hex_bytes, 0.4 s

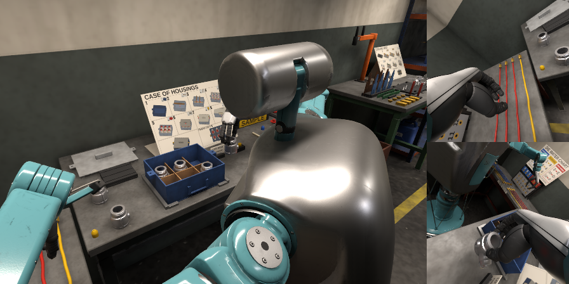R 65 465 905, 0 100 0, -50 0 -86, 35, tips 15 21 124, 22 72 126, 4 70 125. L -333 430 361, 0 100 0, 90 0 -44, 15, tips 15 -31 124, 21 -62 125, 4 -62 125. Base. Camera 1463, 0 47 88, 100 0 0

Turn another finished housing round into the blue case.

69E90273880680EBA3C90800800800800800800800800800800800800800800800D5E800800800800800800800800800800800800
